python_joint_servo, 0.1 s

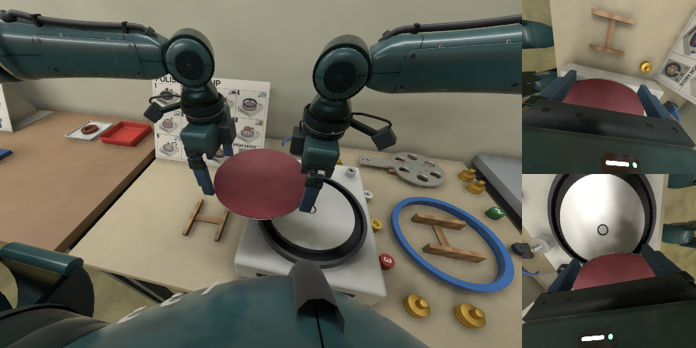R joints 114 20 -101 106 111 -80 -8, 382 -19 984, 0 3 -100, -100 -1 0, 110. L joints 119 47 -108 119 110 -83 -22, 382 167 985, 0 -3 -100, 100 1 0, 110. Torso joints 336. Base. Head 12 45. Camera 109 17 1267, 69 15 -71, 21 -98 0
right.servo_j([1.986, 0.356, -1.763, 1.857, 1.936, -1.396, -0.143])
right.gripper.move(0.110)
left.servo_j([2.077, 0.821, -1.881, 2.069, 1.914, -1.444, -0.388])
left.gripper.move(0.110)
torso.move(0.336)
base.move(0.000, 0.000, 0.000)
head.move(0.210, 0.785)

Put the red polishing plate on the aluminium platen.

right.servo_j([1.969, 0.476, -1.772, 1.934, 1.906, -1.366, -0.173])
left.servo_j([2.049, 0.692, -1.872, 2.037, 1.923, -1.350, -0.302])
